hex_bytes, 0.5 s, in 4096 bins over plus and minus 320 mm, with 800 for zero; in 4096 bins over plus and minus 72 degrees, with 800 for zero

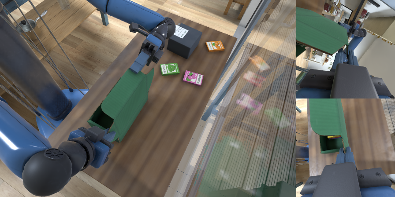R -99 524 166, 28 79 54, 88 1 -48, 6. L -31 475 361, -48 0 -88, 22 -97 -12, 18. Base. Camera 668, 2 88 48, 100 -3 0

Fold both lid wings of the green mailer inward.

800800800800800800FF5828822689A1A79CB5DBA1800800800
